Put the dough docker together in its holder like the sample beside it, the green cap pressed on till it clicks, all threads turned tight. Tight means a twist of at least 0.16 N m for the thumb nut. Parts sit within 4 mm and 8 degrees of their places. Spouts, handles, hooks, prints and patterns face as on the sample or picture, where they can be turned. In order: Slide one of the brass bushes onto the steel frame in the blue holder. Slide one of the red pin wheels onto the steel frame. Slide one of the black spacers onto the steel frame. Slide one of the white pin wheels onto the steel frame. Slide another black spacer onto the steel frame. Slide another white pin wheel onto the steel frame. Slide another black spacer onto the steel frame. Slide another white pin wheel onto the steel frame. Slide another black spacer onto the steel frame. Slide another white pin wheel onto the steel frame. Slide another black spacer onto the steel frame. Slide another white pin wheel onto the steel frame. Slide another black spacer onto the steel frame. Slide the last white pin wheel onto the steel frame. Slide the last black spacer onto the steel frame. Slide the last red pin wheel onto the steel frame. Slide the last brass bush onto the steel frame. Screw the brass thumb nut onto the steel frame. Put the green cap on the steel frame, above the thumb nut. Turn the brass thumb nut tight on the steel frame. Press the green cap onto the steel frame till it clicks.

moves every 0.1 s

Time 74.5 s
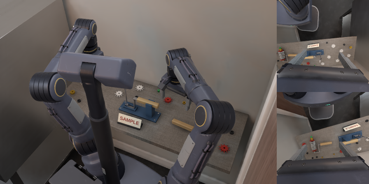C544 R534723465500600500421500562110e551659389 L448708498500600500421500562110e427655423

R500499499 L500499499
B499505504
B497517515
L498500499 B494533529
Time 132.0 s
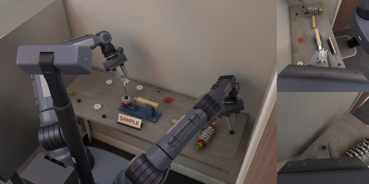C544 R610786480519587454407500462036e561709443 L478746530541582461429503430031e391690506

hold
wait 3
R499499499 L498500499
R498499500
hold
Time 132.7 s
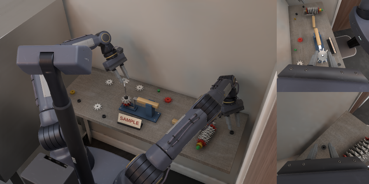C544 R610786480519587454407500462036e561709443 L478746530541582461429503430031e391690506

hold
hold
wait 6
R500503498 L500501499
R500508498 L500502499
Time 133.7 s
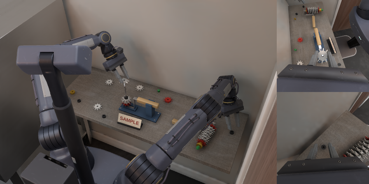C544 R610787480519587454407500462036e561710443 L478747530541582461429503430031e391690506

R499514498 L499506498
R499517498 L499509499
R500517498 L498512500
R500515499 L498516500
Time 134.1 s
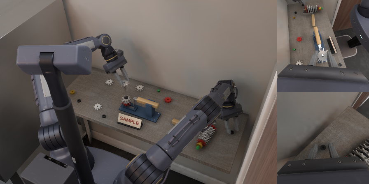C544 R610794480519587454407500462036e561713444 L478751530541582461429503430031e391691507

R499509499 L498524499
R499505499501500500464 L498532499
L499536499501500502500e502516510
R499500499500500500500 L500536499502500504500e506514510
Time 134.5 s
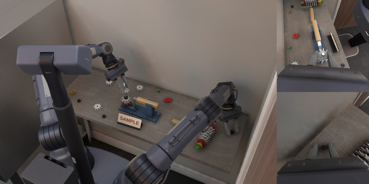C544 R610796480519587454407500463036e562714444 L478764530540583461429502430031e391696509

L501530499503500505500e508510508
L501524499503500505500
L500516498
L500509499501500502513
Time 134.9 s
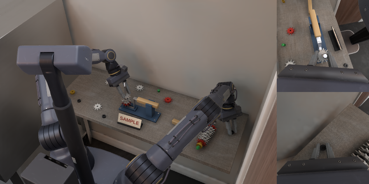C544 R610796480519587454407500462020e562714445 L478773529536586464428500430031e393698512

hold
L500500499
hold
hold
hold
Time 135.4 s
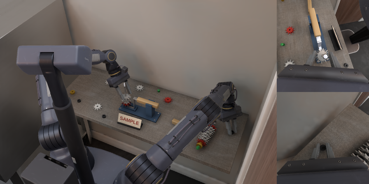C544 R610796480519587454407500462020e562714445 L478774529535587464428500430044e394699512

R498491500 L496495502
R494482501e499492498 L489490504500499500500
R481470505501502500500e495482498 L475487506500493500500
R468464509502506500500e491477498 L461489506500486500506
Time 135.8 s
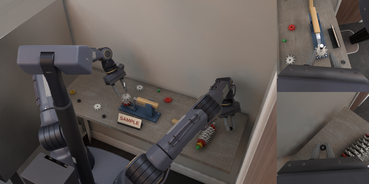C544 R605788481518587454407501464020e561710443 L472771532537587466433500426044e390696510

R454460514505513501500 L448495505500479500500
R447463515507521502500 L443503502500474500500
R443467516509527502500 L444511499500473500500e463483465
R441470517510531501500 L447517498500475500500
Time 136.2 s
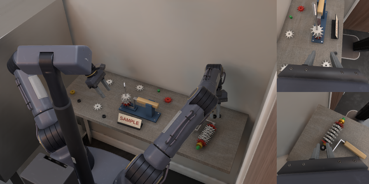C544 R583773489504592461400502495020e556698442 L449773534546587482463500407050e374687496

R440473518511533499500 L458522498500482500500
R439475519510535498500 L469525498500489500500
R439476520508536497500 L483523497
R438477520506538497500 L492519498
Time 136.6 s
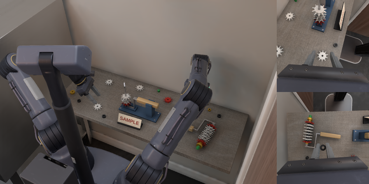C544 R558763498492596474410504544020e549687439 L438783533549586488477500403050e366687491

R439477520503538498500 L498513499
R438478521501539499500 L500507499
R439479521499538501500 L500503498
R438479521498538503500e481496509
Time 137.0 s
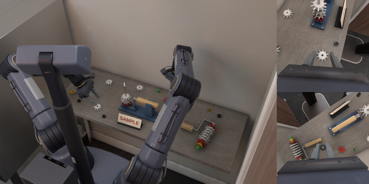C544 R533754508481597482446505584020e539681442 L437786533549586488477500403050e366690493

R440480521498537505500 L500499499
R439480522498536507500
R441482522499533509500
R439482522500531509500
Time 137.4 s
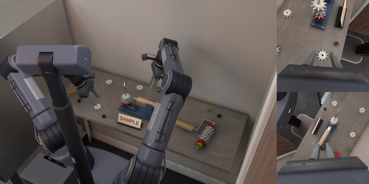C544 R511747518467594492487504599020e531679445 L437786533549586488477500403050e366690493

R439484521501526508500
R440486520502521507500
R444490518502513504500
R449495516
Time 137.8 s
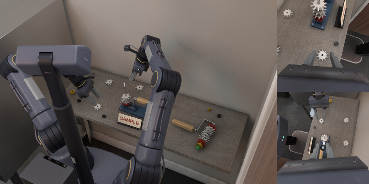C544 R484742528458590505518502598020e522677447 L437786533549587488477500403050e366689493

R462503511
R476510506500500500500
R490512501
R498511499
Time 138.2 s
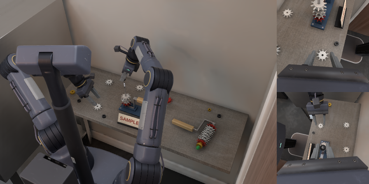C544 R474746531458590505518503598020e516680452 L437786533549587488476500403050e366689493

R502507498
R502504498
R501502498
hold
